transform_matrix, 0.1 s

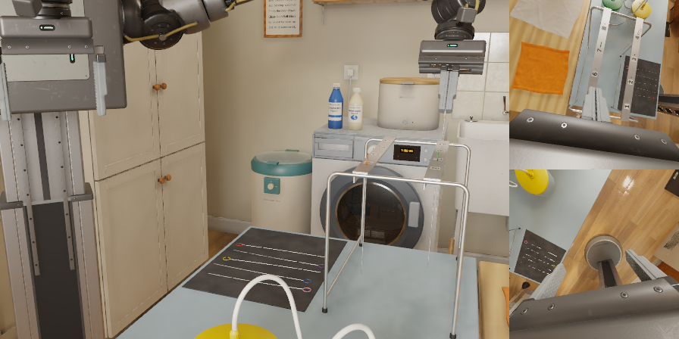R 456 34 1178, 0 0 -100, 0 -100 0, 110. L 492 687 1154, 35 -36 -87, -71 -70 1, 0. Camera 1192 27 1263, -90 37 -24, 38 92 -1
right matrix: 1.000 0.000 0.000 0.456 0.000 -1.000 -0.001 0.034 0.000 0.001 -1.000 1.178; gripper: 0.110
left matrix: 0.608 -0.715 0.346 0.492 -0.616 -0.699 -0.362 0.687 0.501 0.007 -0.865 1.154; gripper: 0.000

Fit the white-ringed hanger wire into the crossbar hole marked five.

left matrix: 0.608 -0.713 0.349 0.491 -0.616 -0.701 -0.360 0.688 0.501 0.004 -0.865 1.114
